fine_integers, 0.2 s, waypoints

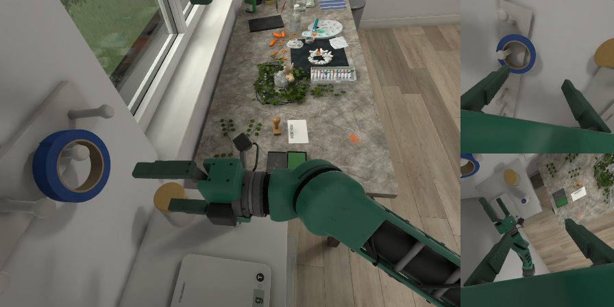R 608 8 1430, 0 0 -100, 0 -100 0, 104. L 682 189 1193, 98 18 -11, -11 -2 -99, 104. Base. Camera 470 310 1522, 31 -52 -79, -93 -34 -14
60788,778,143041,-31412,1,21,10400,68174,18860,119279,-13784,11472,-10288,10400,0,0,0

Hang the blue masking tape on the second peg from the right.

60834,790,143062,-31414,0,1,10400,67620,18747,119241,-13764,11442,-10284,10400,0,-27,-1
